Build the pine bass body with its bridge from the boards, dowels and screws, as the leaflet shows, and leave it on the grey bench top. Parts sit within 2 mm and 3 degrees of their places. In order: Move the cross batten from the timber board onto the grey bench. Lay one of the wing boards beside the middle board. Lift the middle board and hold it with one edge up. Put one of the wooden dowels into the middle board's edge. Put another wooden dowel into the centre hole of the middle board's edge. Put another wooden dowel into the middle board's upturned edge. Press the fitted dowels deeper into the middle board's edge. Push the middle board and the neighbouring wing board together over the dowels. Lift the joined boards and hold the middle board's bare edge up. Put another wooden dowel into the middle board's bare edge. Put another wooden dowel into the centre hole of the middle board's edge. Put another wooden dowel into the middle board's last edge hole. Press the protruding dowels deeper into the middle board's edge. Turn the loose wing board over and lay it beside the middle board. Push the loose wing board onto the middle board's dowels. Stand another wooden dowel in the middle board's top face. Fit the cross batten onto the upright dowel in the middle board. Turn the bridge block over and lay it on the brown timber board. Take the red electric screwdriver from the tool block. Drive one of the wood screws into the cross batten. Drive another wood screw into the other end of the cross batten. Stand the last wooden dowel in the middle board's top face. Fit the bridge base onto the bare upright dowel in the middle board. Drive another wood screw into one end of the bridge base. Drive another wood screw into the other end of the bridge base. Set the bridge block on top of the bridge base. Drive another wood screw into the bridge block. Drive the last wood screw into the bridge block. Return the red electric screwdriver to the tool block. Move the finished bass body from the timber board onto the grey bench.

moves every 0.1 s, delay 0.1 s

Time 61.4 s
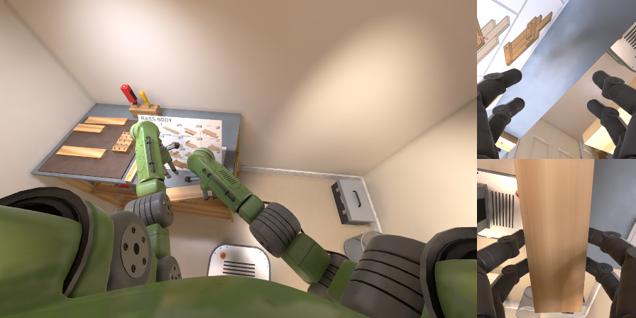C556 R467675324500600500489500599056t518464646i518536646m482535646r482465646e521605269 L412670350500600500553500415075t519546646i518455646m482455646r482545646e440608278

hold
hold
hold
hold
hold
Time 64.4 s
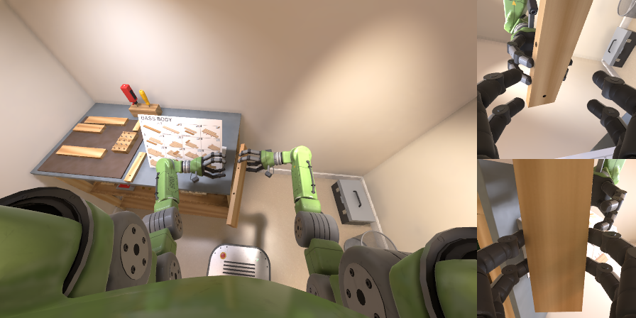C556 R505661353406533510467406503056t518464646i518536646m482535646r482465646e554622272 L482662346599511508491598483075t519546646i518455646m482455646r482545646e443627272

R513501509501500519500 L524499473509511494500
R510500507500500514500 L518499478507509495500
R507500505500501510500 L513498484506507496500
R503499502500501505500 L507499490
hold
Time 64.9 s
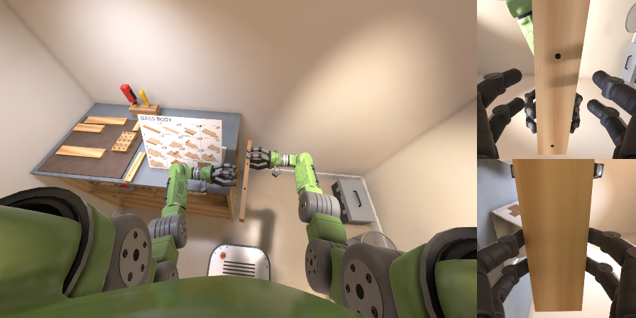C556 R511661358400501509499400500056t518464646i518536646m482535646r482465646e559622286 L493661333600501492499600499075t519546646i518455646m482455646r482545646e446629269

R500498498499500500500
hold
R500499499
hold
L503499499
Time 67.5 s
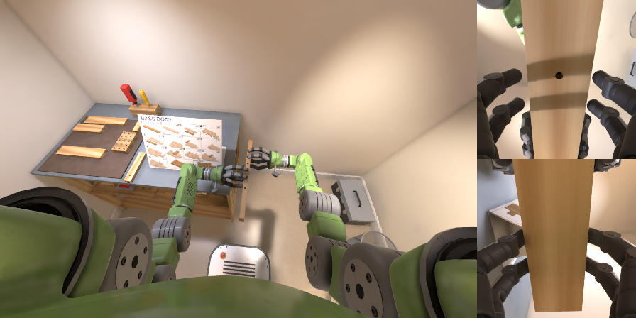C556 R511661358400500509500400500056t518464646i518536646m482535646r482465646e559622287 L505660331599499488501600500073t519545646i518456646m482455646r482544646e449630268

Lt500492500i500511499m500511499r500488499
Lt500481496i500528493m500527493r500471493
Lt500469490i500544483m500544483r500455483
Lt500466489i500547481m500546481r500452481
Lt500467489
hold
Ri501457483m501459484r501542483
hold
Rt500515497i501476495m501478495r501523495
Rt500499500i500499500m500499500r500501500
Ri500501500m500501500r500499500
Rt500499500i500501500m500501500r500499500
Rt500499500i500501500m500501500r500499500
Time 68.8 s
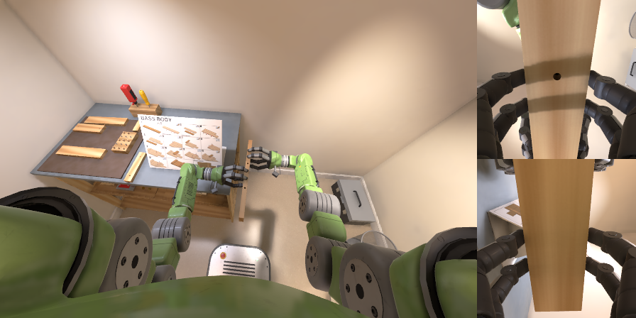C556 R511661358400500510500400500061t519462646i518539646m482538646r482463646e559622287 L505660331599500488500600500056t519536646i518464646m482464646r482536646e449630268

R500499499501500500500t500498500i500502500m500501500r500499500
Rt500492500i500508500m500508500r500491500
Rt500491500i500510500m500512500r500488500
Ri500507500m500509500r500491500
Rm500504500r500497500
hold
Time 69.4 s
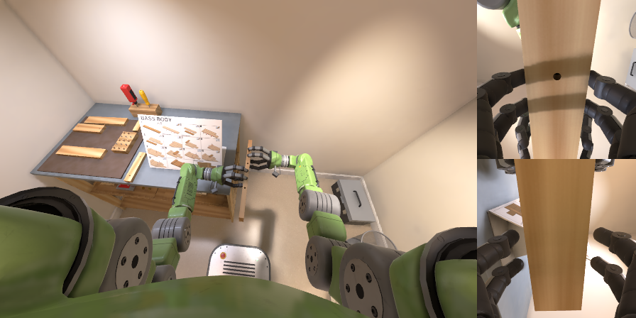C556 R512661359400500510500400500080t519452646i518548646m482548646r482452646e559622287 L505660331599500488500600500056t519536646i518464646m482464646r482536646e449630268

Rm500499500
R501500498
R503500498
R508499498
R514499498
R523499497e511500504 Le500499501
R531499495
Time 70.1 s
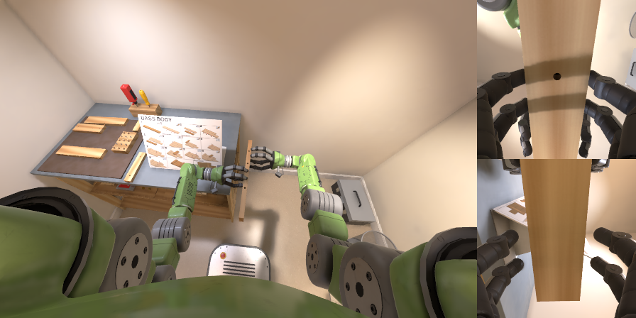C556 R516661358400500510500400500080t519452646i518548646m482548646r482452646e561622287 L505660331599500488500600500056t519536646i518464646m482464646r482536646e449630268

R528499495500499500500
R514499497
hold
hold
hold
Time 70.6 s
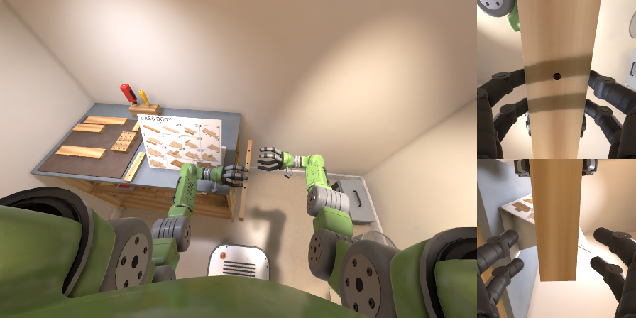C556 R525661357400500509500400500080t519452646i518548646m482548646r482452646e566621289 L505660331599500488500600500056t519536646i518464646m482464646r482536646e448629268

hold
hold
R499499499
hold
hold
hold
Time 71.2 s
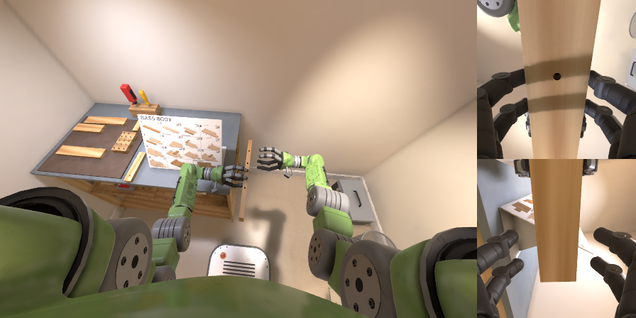C556 R525661357400500509500400500080t519452646i518548646m482548646r482452646e565621289 L505660331599500488500600500056t519536646i518464646m482464646r482536646e449629268

R511497493497503497500 L502498499501500504500
R525496487494505494500 L506496501501500508500
R538495481492508492500e505505467 L509494506502500512500
R546494480490509490500 L512493513502500514500
R551494486489509489500 L515493519502500515500
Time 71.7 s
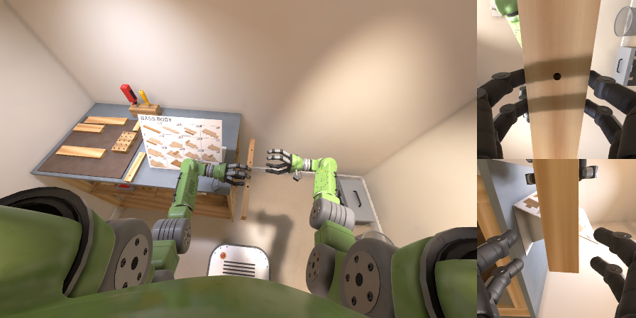C556 R537660352402511518490401510080t519452646i518548646m482548646r482452646e567623279 L508660334598513488487599502056t519536646i518464646m482464646r482536646e449629267

R553495495490508490500 L517493521502500516500
R555495500491508490500 L520493521502499517500
R555495500491508490500 L523493518503499516500
R555495496490508490500 L526493508503500516500
R555494492490508490500 L528492498502500516500
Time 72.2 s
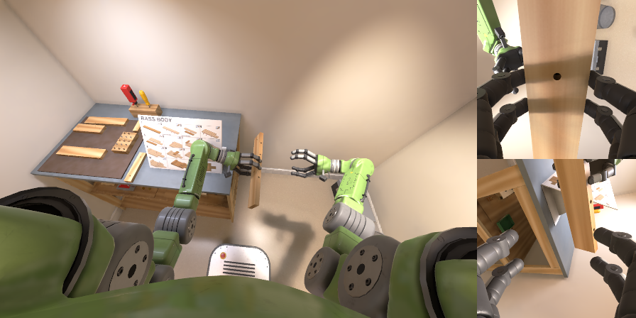C556 R566659350410533529475408530080t519452646i518548646m482548646r482452646e575619273 L518658344590541489459591505056t519536646i518464646m482464646r482536646e452624273

R554493489491508490500 L531492490502499516500
R553494487491508490500 L533492486503499516500
R552495486490508490500 L534493482503500516500
R551494485490509489500 L535494478502500516500
R551494483490509489500 L534494473502500515500
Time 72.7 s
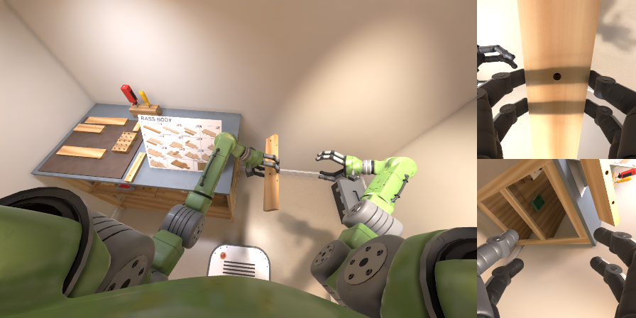C556 R596657345423554534466420550080t519452646i518548646m482548646r482452646e585611274 L536656339574567491433574508056t519536646i518464646m482464646r482536646e459621273

R550494481490509488500 L533493469502500515500
R548494477489509488500 L530493464502500515500
R546493474489510488500 L526493460502500514500
R544493470488510487500 L521494457502501514500
R542494467487510486500 L516494455502501515500
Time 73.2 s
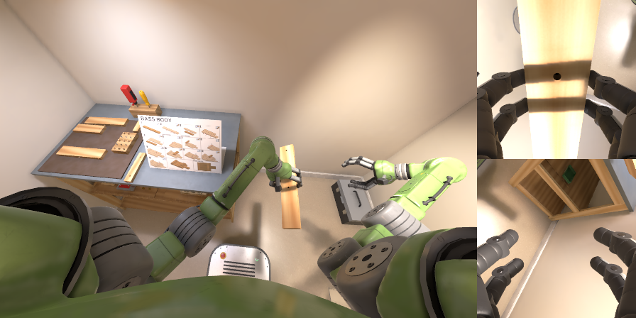C556 R623655333442575533463440570080t519452646i518548646m482548646r482452646e593605270 L552654320552585495415552510056t519536646i518464646m482464646r482536646e467616269

R540493466487511486500 L510494454502500515500
R537493464487512486500 L506494454501500515500
R534493460486512485500e499502490 L500494454501500515500e512489490
R533493459485512484500e498505491 L494494454501501516500e510493489
R534494461485513484500e501505495 L485495456501501515500
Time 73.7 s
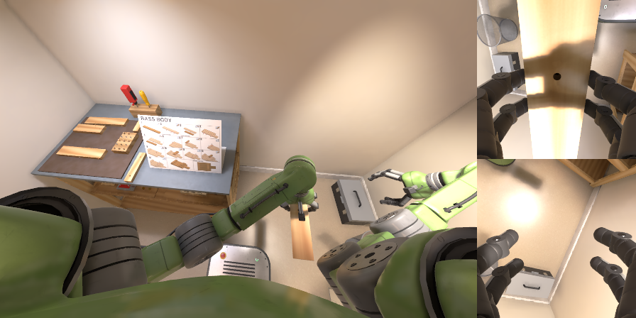C556 R645652314471593522468469589080t519452646i518548646m482548646r482452646e595602265 L555651297526597498404526511056t519536646i518464646m482464646r482536646e473610263

R536494465485512485500e506504498 L479496461501500514500
R537494473487510487500 L474497468501500512500
R535495481490508489500 L474497474500501510500
R529497488492506492500 L478498480500501508500
R521498492494505494500 L484499486500500506500
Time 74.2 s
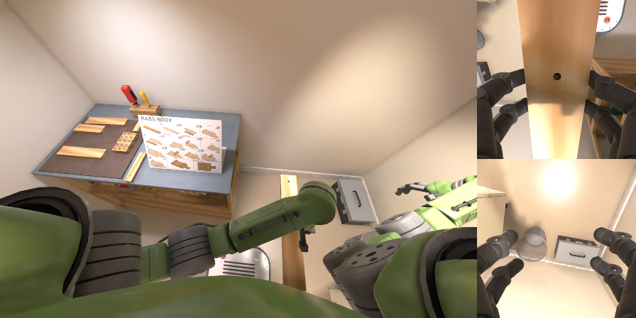C556 R666650299495600504483495598080t519452646i518548646m482548646r482452646e599604265 L544650279504600500401504512056t519536646i518464646m482464646r482536646e470606257

R511498496 L490499492
Le506513501
R498499499500500498500 Le507512503
hold
hold
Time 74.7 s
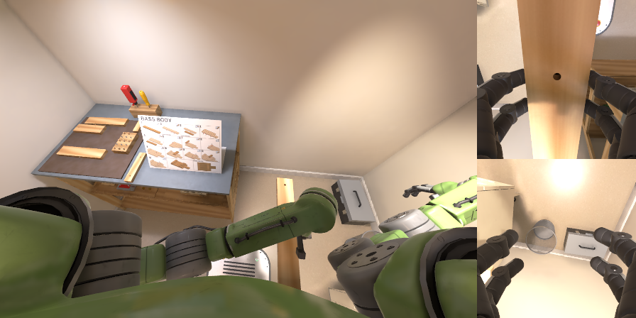C556 R670650297500600500486500599080t519452646i518548646m482548646r482452646e602603266 L540650276500600500401500512056t519536646i518464646m482464646r482536646e468607255

Le507512502
Le507512501
hold
R498499500 L498500499
Le506513501
L498499499
Le507512501
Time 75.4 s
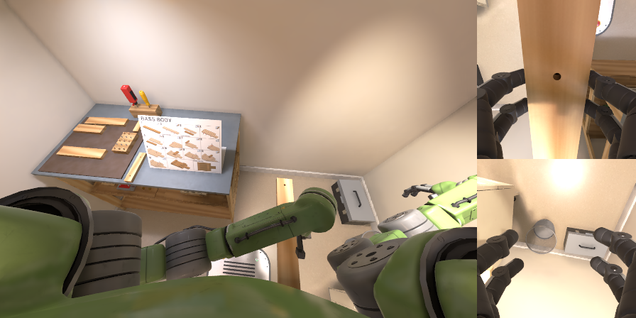C556 R670650298500600500486500599080t519452646i518548646m482548646r482452646e601604266 L540650276500600500401500512056t519536646i518464646m482464646r482536646e468607255

Le507512501
Le507512501
Le507512501
B501502502
B504506507
B509513514
B514520521
B518527528
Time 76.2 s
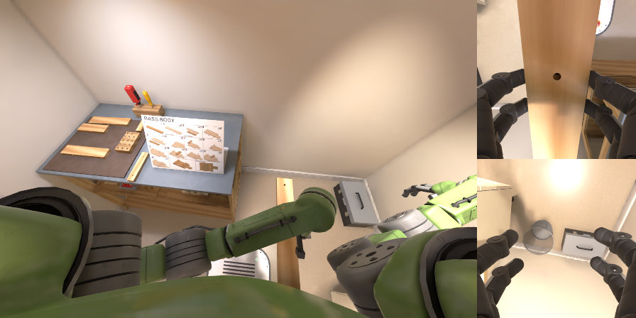C556 R669650298500600500486500599080t519452646i518548646m482548646r482452646e599604267 L539650277500600500401500512056t519536646i518464646m482464646r482536646e466607257

B521534535
B525541541
B528546547
B531550552
B533553555
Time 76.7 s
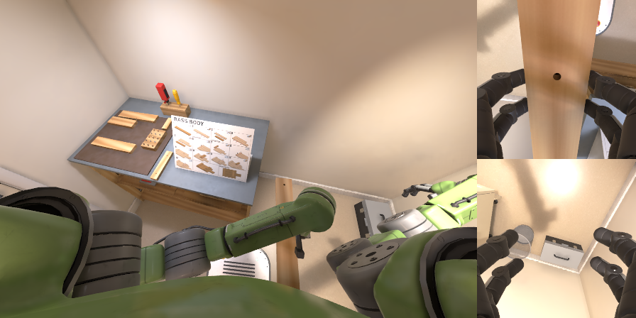C556 R669650298500600500486500599080t519452646i518548646m482548646r482452646e600604266 L539650277500600500401500512056t519536646i518464646m482464646r482536646e467607255

B534557558
B535560561
B536561563
B537561563
B537561563
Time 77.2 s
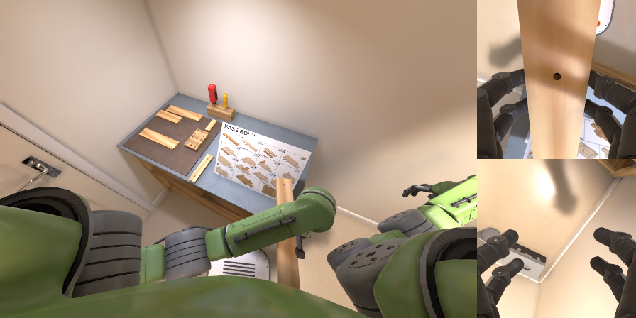C556 R669650297500600500486500599080t519452646i518548646m482548646r482452646e600604265 L540650276500600500401500512056t519536646i518464646m482464646r482536646e467607255

B536560562
B535558560
B533555556
B531551553
B528546548
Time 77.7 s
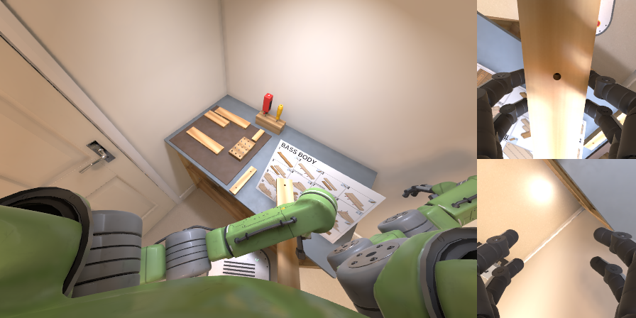C556 R670650297500600500486500599080t519452646i518548646m482548646r482452646e601604264 L540650276500600500401500512056t519536646i518464646m482464646r482536646e468607254

B526541542
B522535536
B518529530
B514522524
B511515516
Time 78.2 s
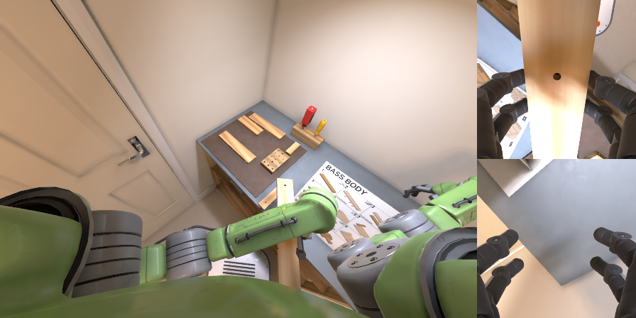C556 R671650297500600500486501599080t519452646i518548646m482548646r482452646e603604264 L541650276501600500401501512056t519536646i518464646m482464646r482536646e470607254

B506508509
hold
hold
hold
hold
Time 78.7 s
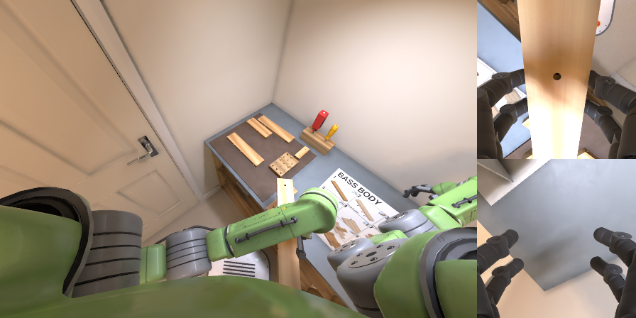C556 R670650297500600500486500599080t519452646i518548646m482548646r482452646e602604265 L541650276500600500401500512056t519536646i518464646m482464646r482536646e469607255

hold
hold
R493491509500502500500t500506500i500494500m500494500r500506500 L497499508i500546482m500545483r500454480
R488483518501503501500t500511500i500488500m500488500r500512500 L499500515e505505505
R483475527501505502500t500512500i500488500m500487500r500513500 L503500525
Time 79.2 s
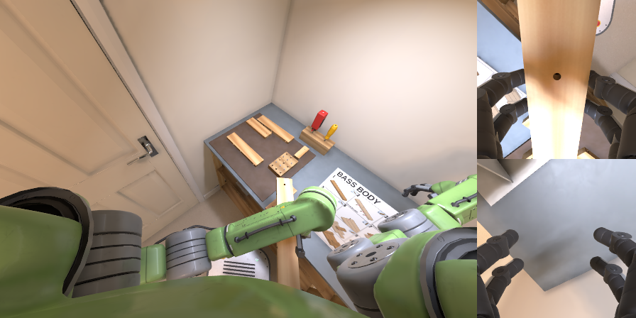C556 R669649299500600500487500599078t519453646i518547646m482547646r482453646e601603266 L540650278500600500401500512056t519536646i518464646m482464646r482536646e469607255

R479470534501506503500t500511500i500488500m500488500r500512500 L505500533
R475468539501507503500t500511500i500488500m500488500r500512500 L501500536500499499500
R473469540501508503500t500511500i500488500m500488500r500512500 L495501536500499498500
R475471541501508504500t500511500i500488500m500488500r500512500 L490501536500500496500
R476474542502509504500t500511500i500488500m500488500r500512500 L489500536501500494500
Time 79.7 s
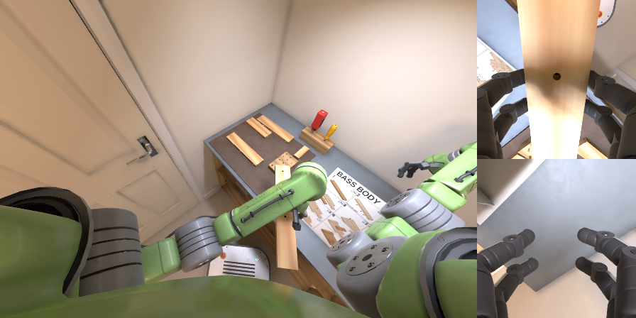C556 R658634318496600502499498600041t519472646i518529646m482528646r482472646e597590274 L541651295501600499401501511056t519536646i518464646m482464646r482536646e473608261

R472480541502510504500t500508500i500492500m500493500r500507500 L488501535500499493500
R466487539502511505500t500508497i500488496m500488496r500512496e491490518 L489502535500499492500e497503507
R461497537503512505500t500501500i500498500m500499500r500502500 L488502536500500491500
R458505534503513505500t500502500i500496499m500496499r500504499 L486502536500500490500
R454510528503514506500t500512496i500482493m500482493r500518493 L483502534500500489500
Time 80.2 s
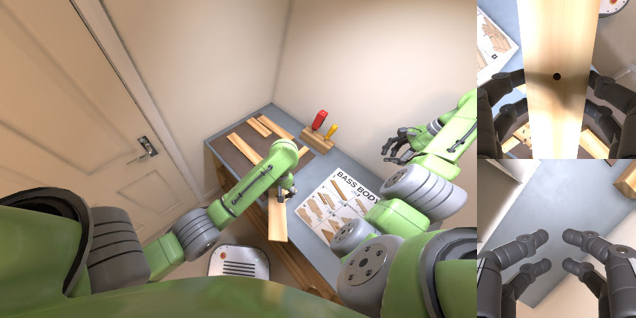C556 R642626340489599506518496598013t519485645i518514645m482513645r482487645e594581284 L536652314514599498402514510056t519536646i518464646m482464646r482536646e470611267

R451510523503514506500t500500501i500501501m500501501r500499501 L481503533500499488500
R449511520502513505500t500502500i500497500m500497500r500503500 L478503531499499488500
R448511518502513505500t500495503i500509504m500508504r500492504 L476503530499500488500
R448511518503513506500r500495502 L473504528500500487500
R449511517503513506500 L471505526500499487500
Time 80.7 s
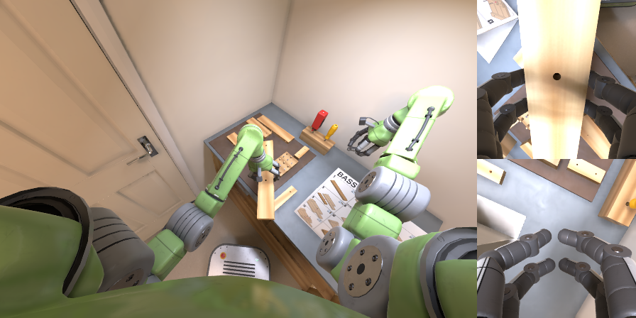C556 R616632353483598514543495590006t519487645i518510645m482510645r482490645e581586284 L526654332535594495407535510056t519536646i518464646m482464646r482536646e464615272

R448512515502513506500 L469506522499499486500
R447512515502513506500 L467506519499499485500
R448512516503513506500 L465507515499499484500
R450513516503513505500 L465508512499500483500
R451519514502512505500 L467509507498500483500
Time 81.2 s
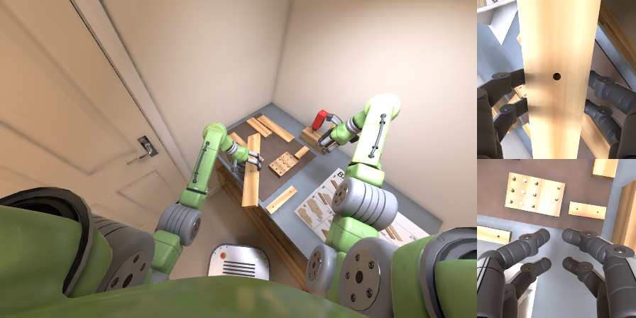C556 R588639363477595523564497577012t519486647i518514646m482514647r482486647e568592280 L511658344559581494420559508056t519536646i518464646m482464646r482536646e456620273

R453527509502511505500 L470510504498499484500
R458535501502508503500 L474510500499499484500
R463539494501505502500 L477510498499500483500
R467542488 L480511498498500483500
R471544484501501501500 L482511501498500484500
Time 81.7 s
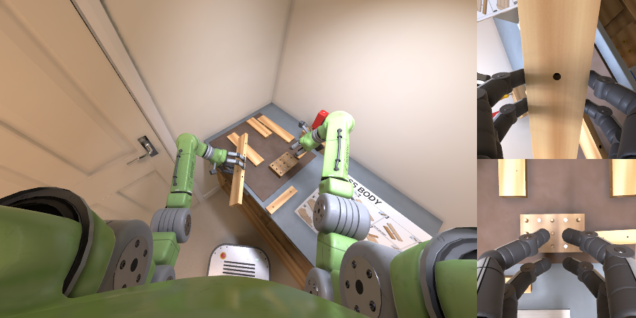C556 R565654366476593529577500564012t519486647i518514646m482514647r482486647e559601274 L496662346581558492443582505056t519536646i518464646m482464646r482536646e449624274

R476541483 L484510508499500485500
R482536484 L486509515499499487500
R487528487 L489507515499499490500
R491521490 L492505511500500493500
R495511493 L496502505500500497500
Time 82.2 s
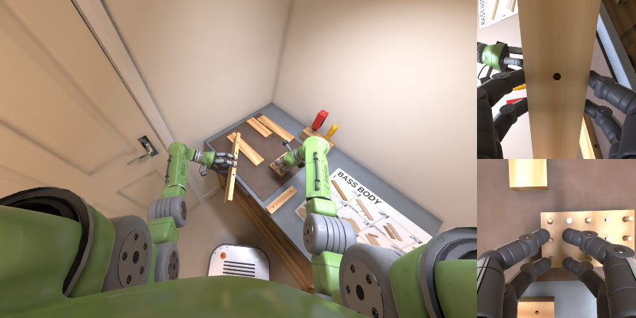C556 R553675359476592530577500563012t519486647i518514646m482514647r482486647e554610265 L489667352594534491466594503056t519536646i518464646m482464646r482536646e444625284

hold
hold
hold
hold
hold
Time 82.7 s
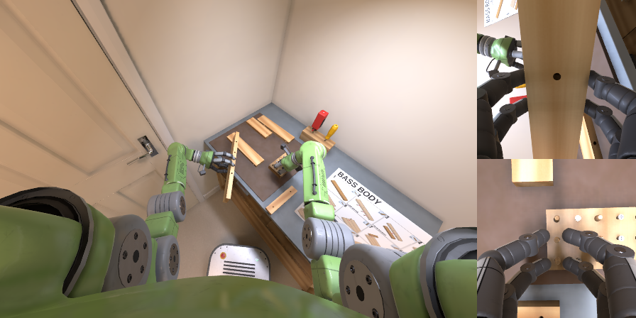C556 R552678358476592530577500563012t519486647i518514646m482514647r482486647e553611263 L488668353595531491469595503056t519536646i518464646m482464646r482536646e443625286

L501498500
R501500499
hold
hold
hold
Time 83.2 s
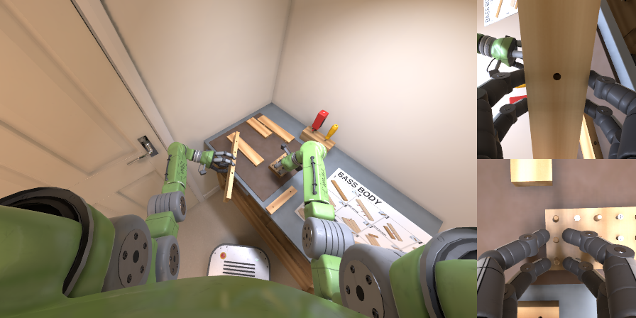C556 R552678358476592530577500563012t519486647i518514646m482514647r482486647e553611263 L488668353594532491468595503056t519536646i518464646m482464646r482536646e443625286

R501503498
R501507497
R501509497e500510500 Le500499501
R501510498e500511500
R501509498
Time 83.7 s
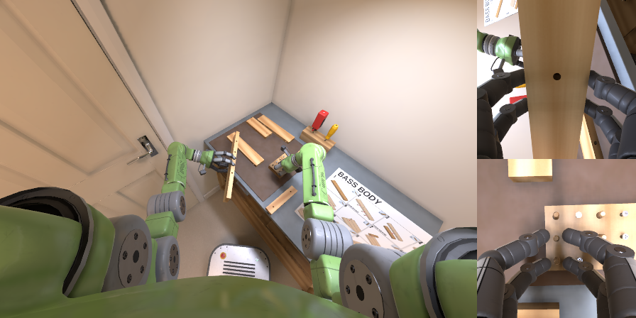C556 R553681357476592530577500563012t519486647i518514646m482514647r482486647e553612263 L488667353594532491468595503056t519536646i518464646m482464646r482536646e443624286

R500507499
hold
R500500499
hold
hold
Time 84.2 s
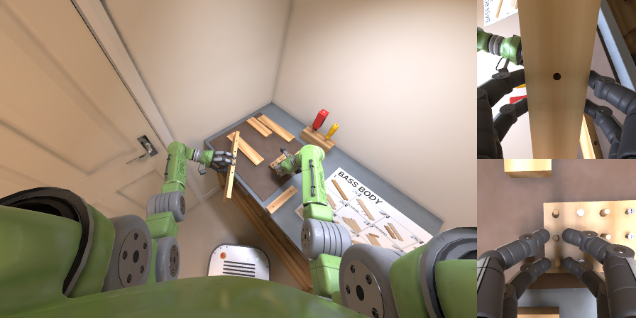C556 R553683357476592530577500563012t519486647i518514646m482514647r482486647e553614263 L488667353594532491468595503056t519536646i518464646m482464646r482536646e443624286

Rt500503500i500498500m500497500r500503500
Rt500505500i500496500m500495500r500505500
Rt500505500m500494500
Rt500505500i500496500m500494500r500505500
Rt500505500i500496500m500499500r500501500
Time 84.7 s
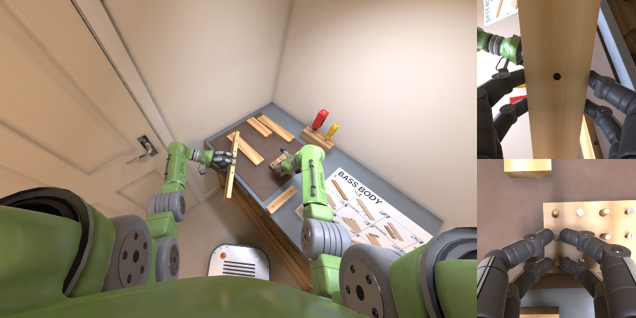C556 R553683357476592530577500563004t519491647i518511646m482511647r482489647e553614263 L488667353594532491468595503056t519536646i518464646m482464646r482536646e443624286

Rt500505500i500496500
Rt500503500i500496500
R500497499t500501499i500498499m500496498r500504498
R500494499t500505497i500493496m500490496r500510496
R500489499t500503498i500495497m500492497r500507497
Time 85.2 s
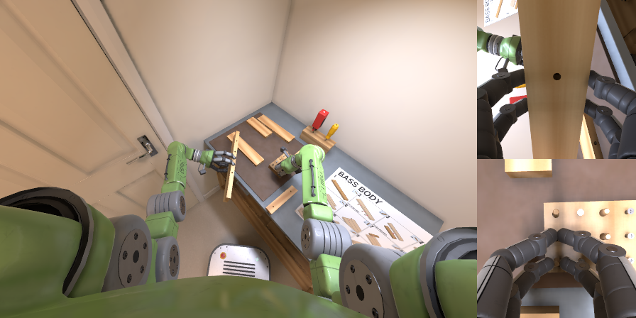C556 R553682357476592530577500563000t519494647i518508647m482510647r482490647e553614263 L488667353594532491468595503056t519536646i518464646m482464646r482536646e443624286

R500486499
R500484498i500496499r500506498
R499482499
R492484498501496502500
R484487498501492503500
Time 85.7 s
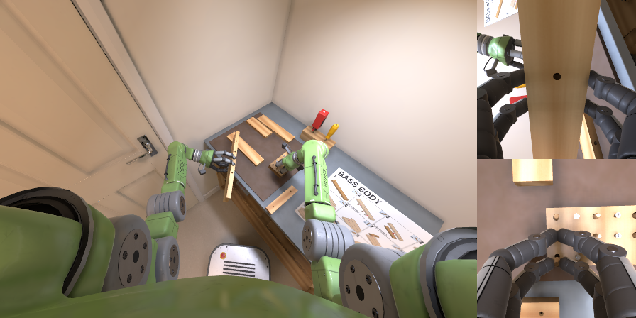C556 R552674357475592530577500564000t519495646i518508646m482510647r482490647e553611262 L488667353594532491469595503056t519536646i518464646m482464646r482536646e443624286

R477486500502488504500
R472482503503486506500
R469481501503484506500
R467480496503484506500
R465480493503484507500
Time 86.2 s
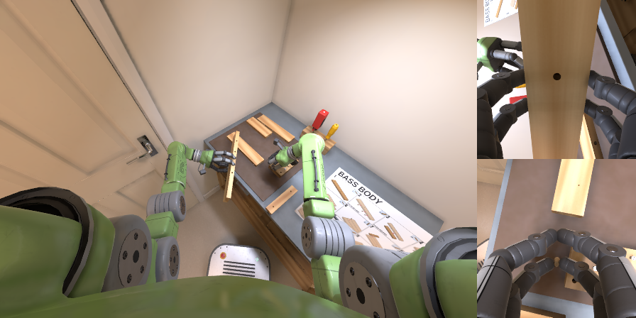C556 R538666357461588526559502581000t519495646i518508646m482510647r482490647e552609263 L488667353594532491468595503056t519536646i518464646m482464646r482536646e443624286

R465481491503484507500i500497499
R465481490503484506500
R464481488503484506500
R464481487502484507500i500497498
R464481486502484507500t500502499
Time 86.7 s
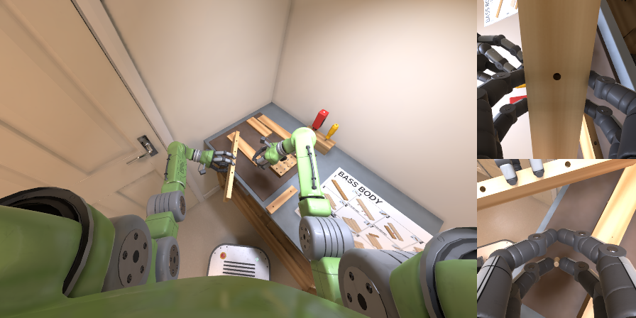C556 R518655352445582518533502594000t519495646i518508646m482510647r482490647e550606264 L488667353594532491469595503056t519536646i518464646m482464646r482536646e443624286

R464482482503485506500
R464484478503486506500
R467489475501490505500
R471494476500494503500
R476499482
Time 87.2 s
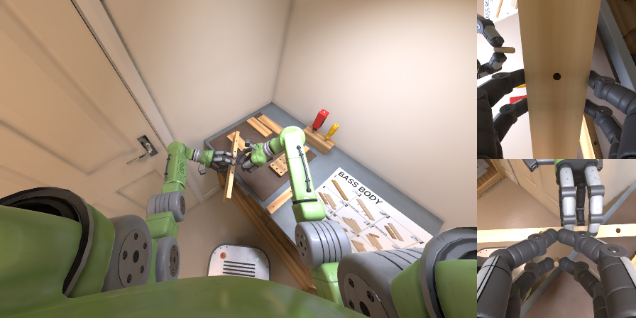C556 R499648341435576507511500599000t519495646i518508646m482510647r482490647e547606261 L488667353594532491469595503056t519536646i518464646m482464646r482536646e443624286

R482501490
R490500495
hold
hold
hold
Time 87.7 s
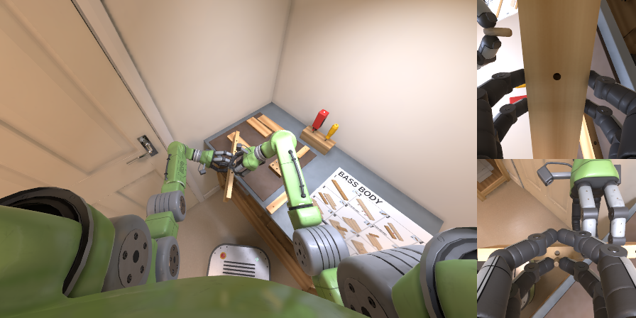C556 R493648338434575506509501600000t519495646i518508646m482510647r482490647e546608258 L488667353594532491469595503056t519536646i518464646m482464646r482536646e443624286

Rt500503499i500496499
hold
R501500498
R501500498
hold
Rt500502499
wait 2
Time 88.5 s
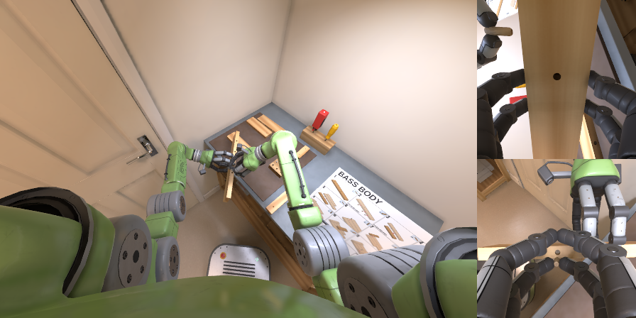C556 R493648338434575505509501600000t519495646i518508646m482510647r482490647e546608258 L488667353594532491469595503056t519536646i518464646m482464646r482536646e443624286

R496499499e499505503 Le500499501
R493500500e498507504
R494502500
R497503499
R499502499
